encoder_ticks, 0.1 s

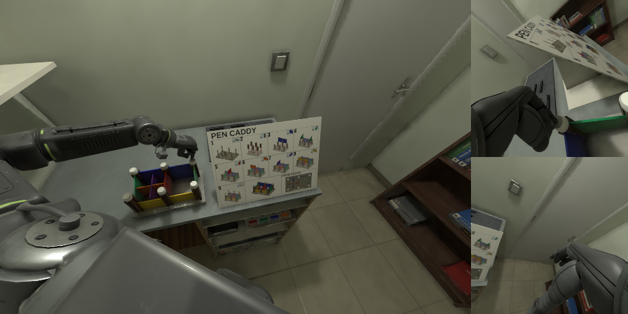R joints -23 134 46 93 111 -69 35, 524 -268 485, 0 0 -100, 100 0 0, 81, tips 13 -11 103, 18 89 104, 3 90 105, -10 90 102, -24 88 86. L joints 48 92 -65 119 87 -37 -7, 430 345 135, 2 0 -100, -84 54 -2, 0, tips 17 -37 68, 15 -38 104, 5 -37 62, -9 -33 56, -18 -32 50. Torso joints 852. Base. Head 23 49. Camera 122 28 599, 61 26 -75, 39 -92 0
1788,3576,2568,3109,3310,1267,2451,81,13,-11,103,18,89,104,3,90,105,-10,90,102,-24,88,86,2598,3091,1309,3398,3038,1626,1969,0,17,-37,68,15,-38,104,5,-37,62,-9,-33,56,-18,-32,50,852,0,0,2048,2308,2602

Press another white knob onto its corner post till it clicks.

1790,3576,2569,3108,3311,1265,2450,81,13,-10,103,18,89,104,3,90,105,-11,90,102,-24,88,86,2602,3111,1315,3414,3037,1614,1991,0,18,-37,68,14,-45,106,5,-36,62,-9,-33,56,-18,-32,50,851,0,0,2048,2309,2602
